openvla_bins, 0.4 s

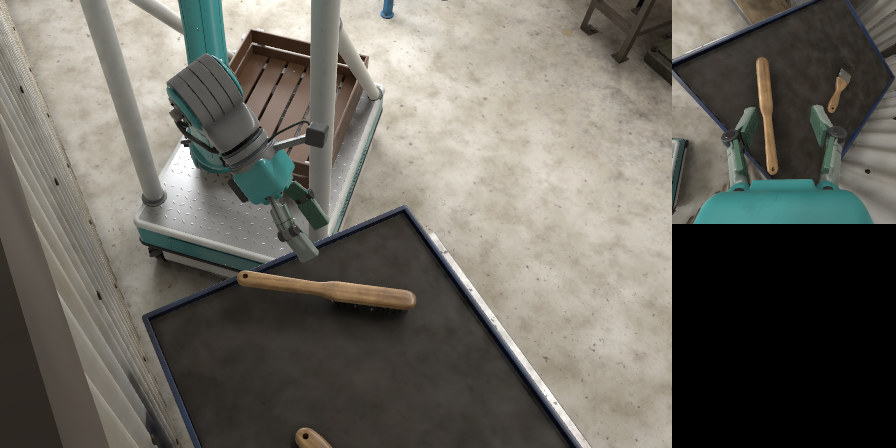R -31 16 885, 55 75 36, -17 52 -84, 68. Camera 1854, 4 -57 -82

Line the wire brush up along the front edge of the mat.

151 167 169 166 113 132 181
